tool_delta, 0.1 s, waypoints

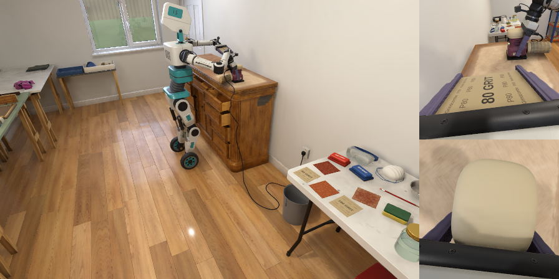R 229 692 2294, 34 93 15, 38 1 -93, 98. L 172 545 2700, 50 31 -81, -85 0 -52, 111. Base. Camera 1669, -2 52 86, 100 4 0

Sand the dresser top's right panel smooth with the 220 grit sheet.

R476503513500497498490 L499499502500500500489 B500500500
